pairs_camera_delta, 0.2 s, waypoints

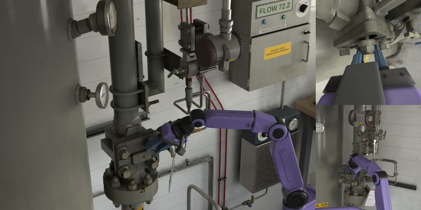R -16 151 1846, -67 50 55, 72 29 63, 31. Camera 2285, -3 -89 -46

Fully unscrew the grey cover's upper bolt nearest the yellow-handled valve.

position x=-3 y=+6 z=+5 rotation rx=+2.2 ry=+1.6 rz=-3.3 grip=-10
